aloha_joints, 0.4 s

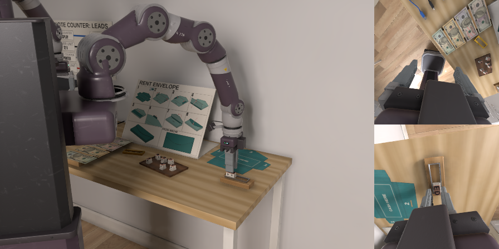R joints 68 61 34 62 -1 23 61, 226 -596 59, 0 -1 -100, -79 61 -1, 24. L joints -23 44 3 89 0 44 23, 487 9 290, 0 0 -100, 0 -100 0, 94. Torso joints 824. Base. Camera -897 -263 614, 94 -15 -32, -16 -99 -1
[-0.394, 0.761, 0.058, 1.556, 0.000, 0.767, 0.394, 1.00, 1.182, 1.057, 0.595, 1.076, -0.010, 0.398, 1.058, 0.25, 0.824, 0.000, 0.000, 0.000]

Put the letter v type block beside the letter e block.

[-0.395, 0.760, 0.058, 1.557, 0.000, 0.767, 0.395, 1.00, 0.951, 0.955, 0.666, 1.191, 0.006, 0.319, 0.817, 0.25, 0.824, 0.000, 0.000, 0.000]
